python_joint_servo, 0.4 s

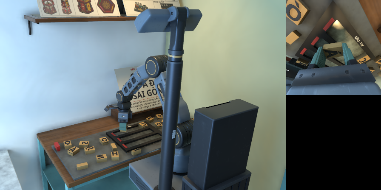R joints -8 26 111 0 40 -49, 490 63 88, 5 0 -100, 85 -53 4, 49. Torso joints 489. Base. Camera -711 695 790, 79 -50 -35, -52 -85 4
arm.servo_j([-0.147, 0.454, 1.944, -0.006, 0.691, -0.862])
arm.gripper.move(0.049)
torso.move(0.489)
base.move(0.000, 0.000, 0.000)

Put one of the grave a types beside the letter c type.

arm.servo_j([0.083, 0.537, 1.834, 0.008, 0.706, -1.639])
arm.gripper.move(0.040)
